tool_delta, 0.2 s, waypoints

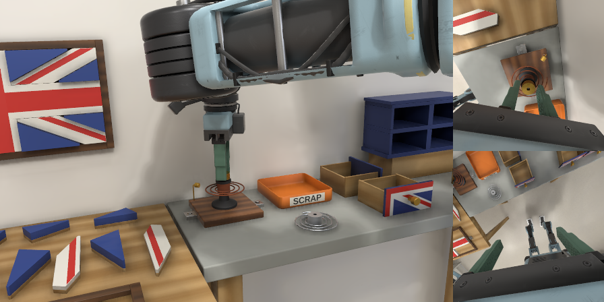R 351 -59 560, 0 100 0, 98 0 17, 110. L -16 231 747, 0 100 0, 14 0 99, 34. Camera 317, -1 25 97, 100 4 0

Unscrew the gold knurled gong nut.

R500500500 L500500500500500559506
